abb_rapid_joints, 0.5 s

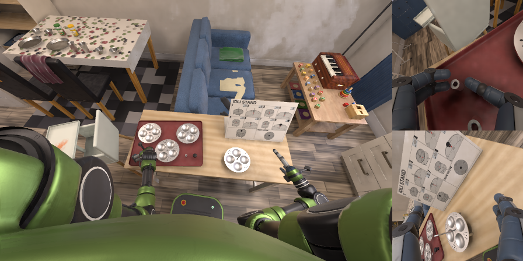R joints 66 -8 88 90 -99 56, 413 -422 175, 80 20 -57, -36 -60 -71, 126, tips 0 -75 146, 12 74 147, -12 74 147. L joints 20 -14 81 -20 -29 126, 378 457 18, 1 78 -62, 84 -35 -43, 23, tips 0 20 130, 12 -19 130, -12 -19 130. Torso joints 762. Base. Camera 97 9 971, 48 7 -87, 14 -99 0
T_ROB_R: MoveAbsJ [65.9,-8.1,88.4,89.7,-98.6,56.2], vmax, fine, tool0;
T_ROB_R: g_MoveTo 126.1;
T_ROB_R: Set_thumb [0.0,-74.9,145.6];
T_ROB_R: Set_index [11.5,73.6,146.7];
T_ROB_R: Set_middle [-11.5,73.6,146.7];
T_ROB_L: MoveAbsJ [20.0,-13.5,81.5,-20.3,-29.0,125.6], vmax, fine, tool0;
T_ROB_L: g_MoveTo 22.5;
T_ROB_L: Set_thumb [0.0,20.2,129.5];
T_ROB_L: Set_index [11.5,-19.5,130.3];
T_ROB_L: Set_middle [-11.5,-19.5,130.3];
Set_torso [762.3];
Set_base [0.0,0.0,0.0];

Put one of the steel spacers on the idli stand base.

T_ROB_L: MoveAbsJ [20.0,-13.5,81.5,-20.2,-29.0,125.5], vmax, fine, tool0;
T_ROB_L: g_MoveTo 5.8;
T_ROB_L: Set_thumb [0.0,10.6,129.5];
T_ROB_L: Set_index [11.5,-10.7,130.3];
T_ROB_L: Set_middle [-11.5,-10.7,130.3];
Set_base [0.2,0.0,0.0];
